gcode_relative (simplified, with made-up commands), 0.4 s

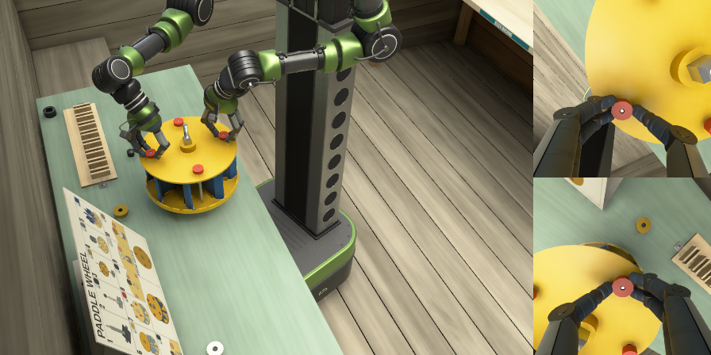R 492 23 188, 0 -1 -100, 43 -90 1, 20, tips 0 -20 145, 12 17 146, -12 17 146. L 304 90 187, 0 0 -100, 53 -85 0, 20, tips 0 21 145, 12 -16 145, -12 -16 145. Base. Camera 978 1082 1230, -45 -54 -71, -77 64 -1

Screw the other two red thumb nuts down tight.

T1 G91 G1 X0.3 Y-0.7 Z0.1 A-0.1 B-0.1 C-47.7 S4.1
T1 M100 (thumb) 0.0 1.9 -1.0
T1 M100 (index) 0.0 -1.7 -0.5
T1 M100 (middle) 0.0 -1.4 -0.3
T2 G91 G1 X-0.5 Y-0.3 Z0.1 A-0.1 B-0.2 C-45.1 S4.7
T2 M100 (thumb) 0.0 -1.3 -0.3
T2 M100 (index) 0.0 1.2 0.0
T2 M100 (middle) 0.0 1.3 0.5
